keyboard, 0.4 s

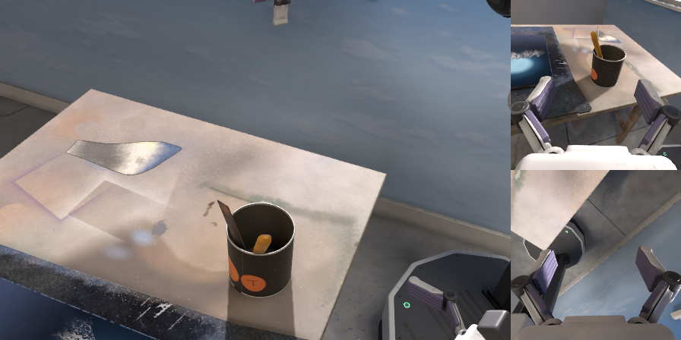R 27 415 909, 0 100 0, -34 0 94, 96. L 146 506 313, -71 14 69, 69 -6 72, 96. Camera 698, 0 67 74, 100 0 0

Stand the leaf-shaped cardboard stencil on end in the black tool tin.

R> a7 f5 s2 x12
